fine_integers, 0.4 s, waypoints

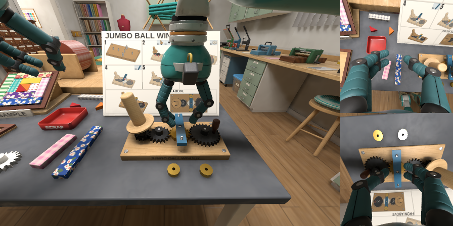R 428 -28 92, -1 0 -100, -1 100 0, 31, tips 0 -24 145, 12 24 147, -12 24 146. L 449 246 204, 58 1 -81, 2 -100 1, 31, tips 0 24 145, 12 -24 147, -12 -24 147. Base. Head 0 32. Camera 198 0 251, 85 0 -53, 0 -100 0
42837,-2807,9244,206,-31349,-3,3098,0,-2441,14534,1151,2360,14673,-1152,2373,14615,44896,24574,20374,-29888,-406,-9651,3103,0,2443,14544,1151,-2370,14669,-1151,-2370,14669,0,0,0,17,5617

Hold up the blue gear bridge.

44801,-2607,8600,208,-31450,-12,3088,0,-2450,14531,1152,2291,14667,-1152,2384,14609,44863,24541,20376,-29893,-401,-9660,3131,0,2474,14552,1152,-2406,14678,-1151,-2406,14678,-3,-15,-1,23,5611
